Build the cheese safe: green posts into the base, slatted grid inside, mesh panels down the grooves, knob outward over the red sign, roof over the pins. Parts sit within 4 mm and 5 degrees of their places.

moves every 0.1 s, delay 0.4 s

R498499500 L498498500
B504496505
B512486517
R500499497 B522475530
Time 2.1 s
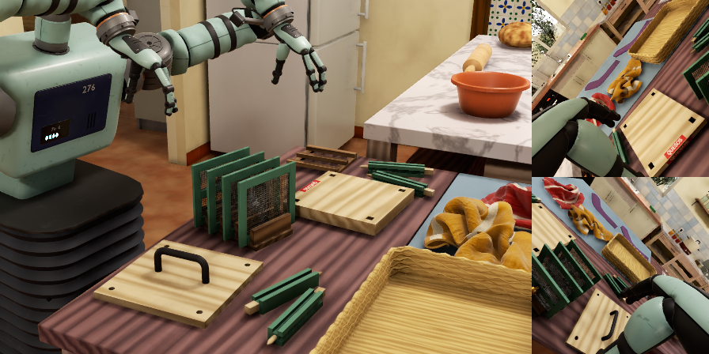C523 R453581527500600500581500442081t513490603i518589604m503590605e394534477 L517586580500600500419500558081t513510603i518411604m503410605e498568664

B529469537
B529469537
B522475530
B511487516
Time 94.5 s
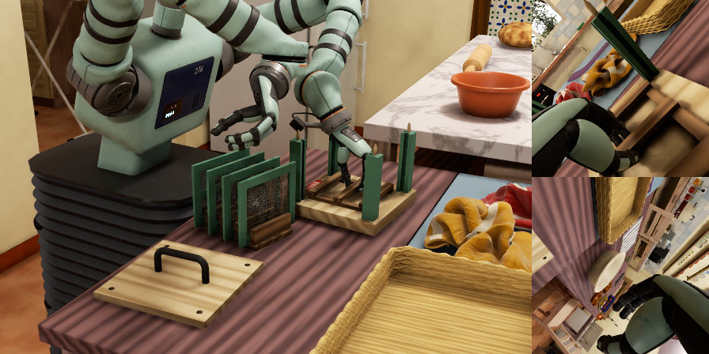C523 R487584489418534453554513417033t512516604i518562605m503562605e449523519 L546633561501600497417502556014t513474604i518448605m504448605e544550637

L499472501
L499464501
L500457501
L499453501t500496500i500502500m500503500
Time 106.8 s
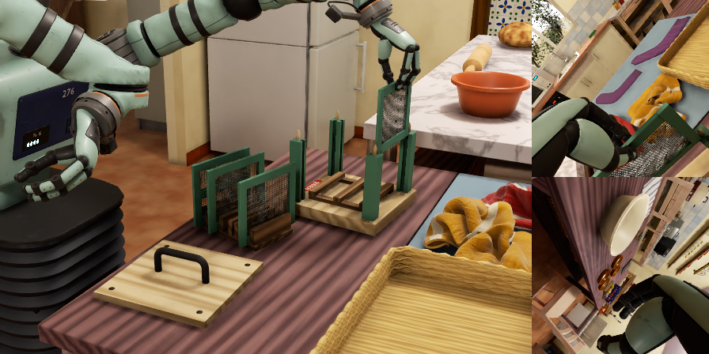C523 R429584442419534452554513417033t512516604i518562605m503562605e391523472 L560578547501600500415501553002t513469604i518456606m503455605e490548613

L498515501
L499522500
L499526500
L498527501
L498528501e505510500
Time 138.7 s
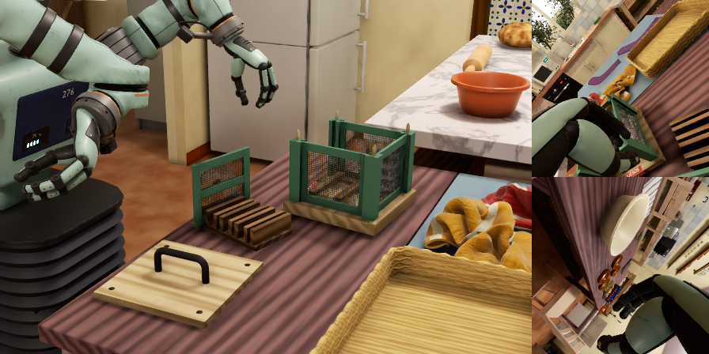C523 R429583442419534452554513417033t512516604i518562605m503562605e391523472 L494586549501600501409500542017t513475604i518446605m503446605e482538633

L489531497499507501500
L496530499
L499524500
L499516501500500500500
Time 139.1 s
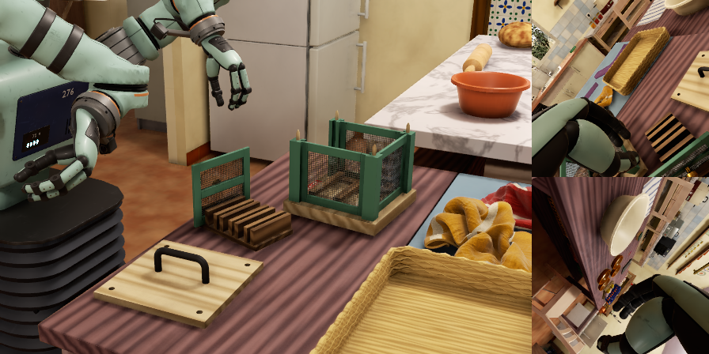C523 R429584442419534452554513417033t512516604i518562605m503562605e391523472 L482589544500600501425500566017t513475604i518446605m503446605e484541631

L499508501
hold
hold
hold
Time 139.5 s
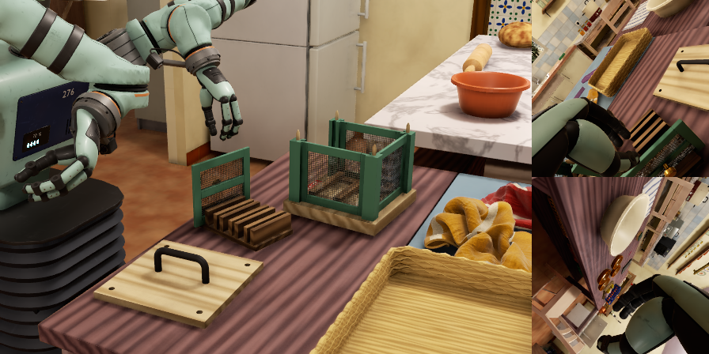C523 R429584442419534452554513417033t512516604i518562605m503562605e391523472 L481600543499600500428500569017t513475604i518446605m503446605e487545630

hold
hold
L500498500
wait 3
L499505501
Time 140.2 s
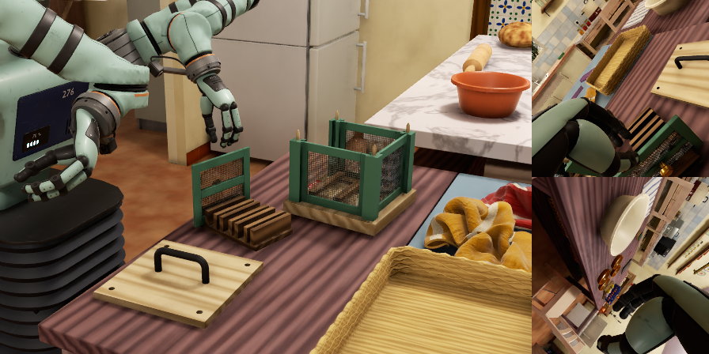C523 R429584442419534452554513417033t512516604i518562605m503562605e391523472 L481603543499600500428499569017t513475604i518446605m503446605e488546629

L499511502
L499514501
L499514501t500498500i500503500m500502500
L499512501t500495500i500505500m500504500
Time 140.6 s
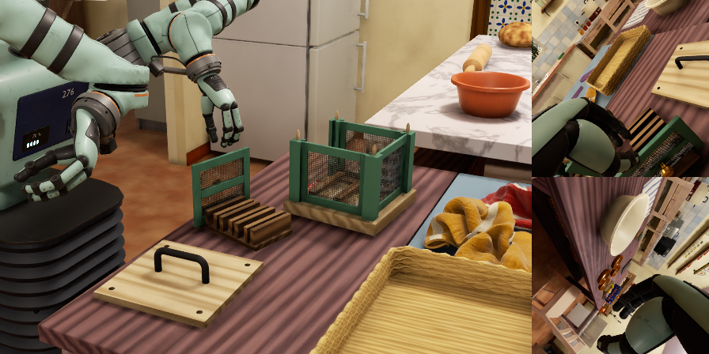C523 R429583442419534452554513417033t512516604i518562605m503562605e391523472 L481604543499600500428499569017t513475604i518446605m503446605e488547629

L499508501i500505500m500504500
L499504500t500496500i500505500m500505500
Lt500496500i500505500m500505500
Lt500496500i500505500m500505500
